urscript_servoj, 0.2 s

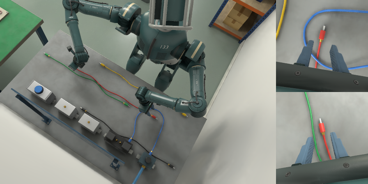R joints 108 67 -123 119 -108 92 -38, 380 -394 71, -1 -43 -90, -100 1 1, 38. L joints 103 29 -116 116 -91 93 -5, 376 178 74, 0 42 -91, 100 1 1, 38. Torso joints 366. Base. Camera 788 196 1392, -34 -11 -94, -53 84 9
servoj([1.8859, 1.1765, -2.1544, 2.0696, -1.8787, 1.6082, -0.6625]) # right
rq_move(168) # right
servoj([1.7936, 0.5092, -2.0176, 2.0202, -1.5847, 1.6205, -0.0864]) # left
rq_move(168) # left
set_torso([0.366])
set_base([0.000, 0.000, 0.0000])

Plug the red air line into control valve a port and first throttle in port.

servoj([1.8847, 1.1762, -2.1548, 2.0701, -1.8807, 1.6080, -0.6611]) # right
servoj([1.7916, 0.5058, -2.0189, 2.0183, -1.5867, 1.6209, -0.0874]) # left
set_base([0.000, 0.000, -0.0001])
